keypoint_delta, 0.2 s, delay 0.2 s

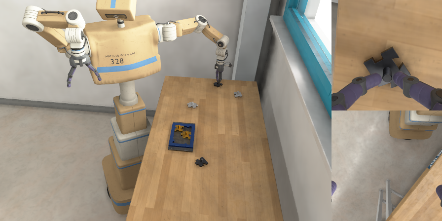R -401 749 1190, 0 100 0, 93 0 37, 126, tips 0 -74 146, 0 74 147. L 373 1147 1816, 0 100 0, 11 0 -99, 14, tips 0 16 145, 0 -14 145. Base. Camera 1186, -1 62 79, 100 1 0

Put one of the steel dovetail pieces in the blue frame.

R500500500500500500500500500 L500510500501501494499501506t500503501i500496501 B500500500
